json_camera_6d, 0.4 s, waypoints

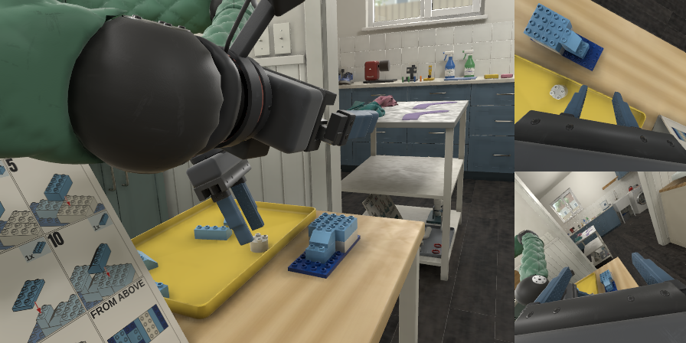R 52 -69 420, 56 -12 82, 79 40 -47, 110. L -11 84 641, 44 89 11, -28 26 -93, 46. Base. Camera 314, -7 -97 -24
{"right": {"position": [0.052, -0.069, 0.420], "rotation": [0.273, -0.907, -0.321, 0.785, 0.403, -0.471], "gripper": 0.110}, "left": {"position": [-0.011, 0.084, 0.641], "rotation": [0.853, -0.377, -0.362, -0.279, 0.256, -0.925], "gripper": 0.046}, "base": [0.000, 0.000, 0.000]}

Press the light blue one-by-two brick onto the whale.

{"right": {"position": [0.052, -0.069, 0.420], "rotation": [0.272, -0.908, -0.320, 0.785, 0.402, -0.472], "gripper": 0.110}, "left": {"position": [-0.044, 0.092, 0.629], "rotation": [0.597, -0.301, -0.744, -0.716, 0.219, -0.663], "gripper": 0.046}, "base": [0.000, 0.000, -0.001]}
